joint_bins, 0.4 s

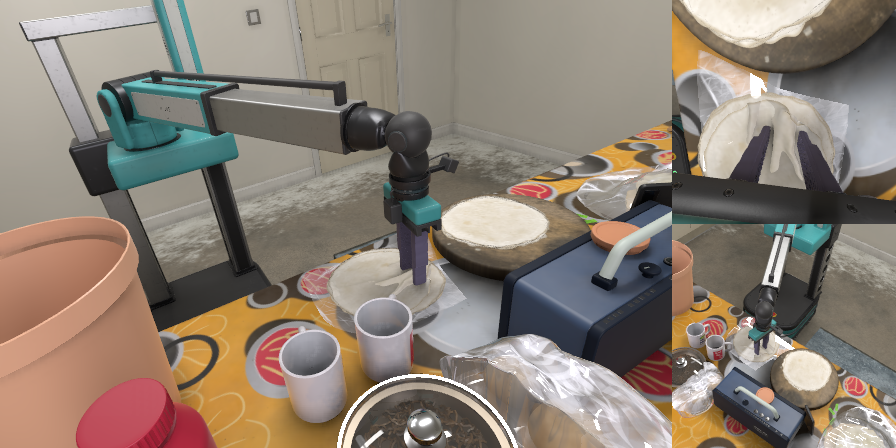R joints -24 88 334 0 -88 -56, 829 348 773, 0 0 -100, 99 -17 0, 42. Torso joints 552. Camera 1330 -21 1246, -79 35 -50, 47 87 -12

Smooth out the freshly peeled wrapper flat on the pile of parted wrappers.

128 127 128 128 129 128 83 128
